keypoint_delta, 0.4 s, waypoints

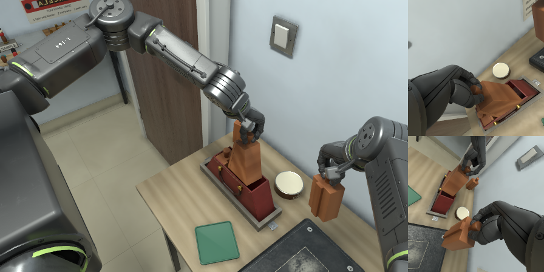R 254 491 352, 12 99 -10, -17 12 98, 10, tips 12 29 104, 19 51 105, 6 51 104, -9 36 47, -19 35 42. L 102 532 510, -10 99 -8, -81 -12 -57, 9, tips 13 -30 104, 20 -50 104, 5 -52 105, -8 -35 47, -18 -35 42. Base. Camera 1550, -2 71 70, 100 3 0

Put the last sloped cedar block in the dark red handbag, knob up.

R500500500498500509501498490t500508497i499495498m500495498r500500500l500500500 L503508501512503511498499500t499491497i499504499m500506498r500501501l500500500 B500500500
